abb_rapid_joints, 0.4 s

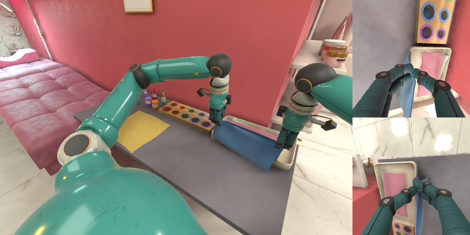R joints 134 75 -67 107 97 -98 -116, 547 -186 141, 28 0 -96, -96 0 -28, 0, tips 0 4 143, 12 13 148, -12 23 144. L joints 140 52 -70 100 -84 99 79, 534 38 137, 27 0 -96, 96 0 27, 0, tips 0 10 147, 12 -5 147, -12 -6 148. Torso joints 252. Base. Camera 15 -157 503, 65 52 -55, 61 -79 -2
T_ROB_R: MoveAbsJ [134.4,74.9,-67.3,107.2,97.1,-98.1,-116.4], vmax, fine, tool0;
T_ROB_R: g_MoveTo 0.0;
T_ROB_R: Set_thumb [0.0,3.8,143.2];
T_ROB_R: Set_index [11.5,13.1,147.6];
T_ROB_R: Set_middle [-11.5,23.4,144.5];
T_ROB_L: MoveAbsJ [140.1,52.1,-70.1,99.5,-84.3,98.6,78.8], vmax, fine, tool0;
T_ROB_L: g_MoveTo 0.0;
T_ROB_L: Set_thumb [0.0,10.5,147.0];
T_ROB_L: Set_index [11.5,-5.1,147.0];
T_ROB_L: Set_middle [-11.5,-6.0,147.8];
Set_torso [251.9];
Set_base [0.0,0.0,0.0];

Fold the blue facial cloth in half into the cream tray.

T_ROB_R: MoveAbsJ [132.1,72.6,-68.1,102.1,93.6,-95.9,-119.9], vmax, fine, tool0;
T_ROB_R: Set_thumb [0.0,11.6,138.9];
T_ROB_R: Set_index [11.5,-2.1,141.9];
T_ROB_R: Set_middle [-11.5,23.1,144.4];
T_ROB_L: MoveAbsJ [138.3,50.6,-71.6,94.7,-87.7,96.8,74.9], vmax, fine, tool0;
T_ROB_L: Set_thumb [0.0,-7.4,138.9];
T_ROB_L: Set_index [11.5,5.9,142.0];
T_ROB_L: Set_middle [-11.5,7.1,141.8];
Set_base [0.0,0.2,0.0];
